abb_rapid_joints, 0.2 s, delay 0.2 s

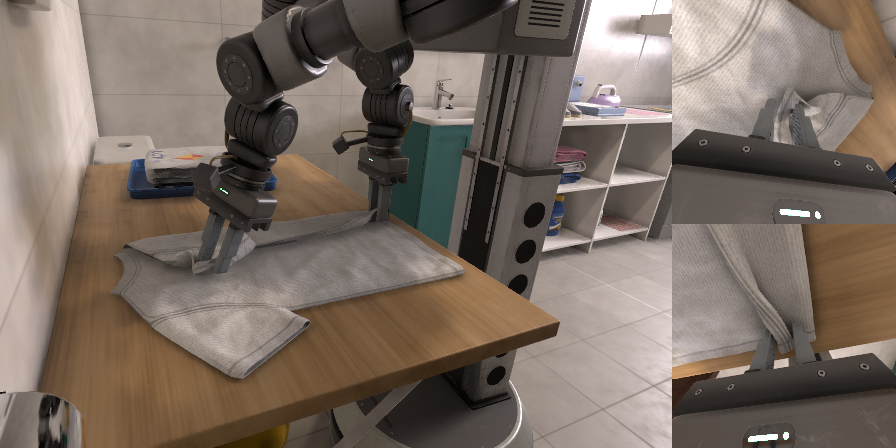R joints 74 -21 -121 102 -68 -20 -150, 259 66 25, 0 0 -100, 5 -100 0, 24. L joints 71 27 -100 85 -54 -29 -7, 591 194 31, 34 -5 -94, 50 -84 22, 26. Torso joints 825. Base. Camera 650 774 318, -36 -85 -37, -93 37 5
T_ROB_R: MoveAbsJ [73.8,-20.6,-121.1,101.6,-68.0,-20.1,-150.1], vmax, fine, tool0;
T_ROB_R: g_MoveTo 24.4;
T_ROB_L: MoveAbsJ [70.5,27.4,-100.5,84.7,-53.6,-29.5,-7.3], vmax, fine, tool0;
T_ROB_L: g_MoveTo 25.6;
Set_torso [825.1];
Set_base [0.0,0.0,0.0];

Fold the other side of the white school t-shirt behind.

T_ROB_R: MoveAbsJ [73.6,-21.9,-120.8,99.6,-68.1,-19.2,-150.6], vmax, fine, tool0;
T_ROB_R: g_MoveTo 39.7;
T_ROB_L: MoveAbsJ [70.3,29.1,-100.5,86.4,-53.3,-29.9,-7.5], vmax, fine, tool0;
T_ROB_L: g_MoveTo 40.3;
